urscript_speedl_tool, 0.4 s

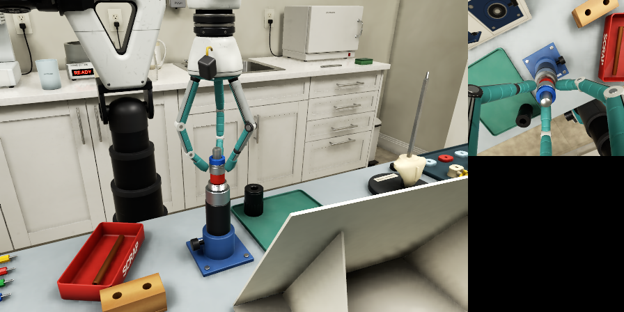R -28 241 526, 0 100 0, -83 0 56, 32, tips 0 -22 198, 19 11 199, -19 11 199. Base. Camera 432, 0 40 92, 100 0 0

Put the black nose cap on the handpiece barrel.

speedl(in_tool([-0.110, 0.012, -0.112, 0.00, 0.00, 0.00]), a=5)
rq_move(175)
set_thumb([0.000, -0.016, 0.002])
set_index([0.016, 0.009, 0.000])
set_middle([-0.015, 0.011, 0.000])
set_base([0.000, 0.000, 0.000])
